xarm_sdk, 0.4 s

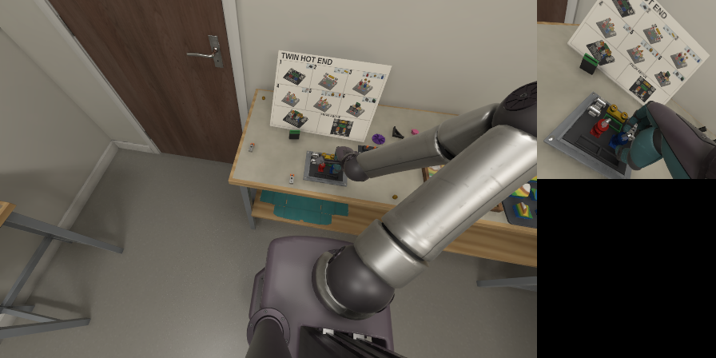R 481 -29 56, 6 0 -100, 100 -4 6, 15, tips 15 26 124, 15 67 125, 7 44 71, -10 41 63, -22 39 58. Base. Camera 6 162 791, 46 7 -88, 14 -99 0
arm.set_servo_cartesian([481.2, -28.9, 56.2, 176.7, -0.4, 87.7])
arm.set_gripper_position(133)
arm.move_thumb(15.3, 25.9, 124.2)
arm.move_index(15.1, 67.4, 125.0)
arm.move_middle(6.7, 44.5, 70.6)
arm.move_ring(-10.3, 41.0, 62.6)
arm.move_little(-21.8, 39.4, 57.6)
base.move(0.0, 0.0, 0.0)

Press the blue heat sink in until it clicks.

arm.set_servo_cartesian([481.0, -28.0, 65.7, 176.8, 0.0, 87.7])
arm.set_gripper_position(136)
arm.move_thumb(15.4, 25.8, 124.3)
arm.move_index(14.8, 67.5, 124.9)
arm.move_middle(5.7, 44.5, 72.9)
arm.move_ring(-10.3, 41.0, 65.2)
arm.move_little(-21.1, 39.1, 59.2)
base.move(0.1, -0.2, 0.0)
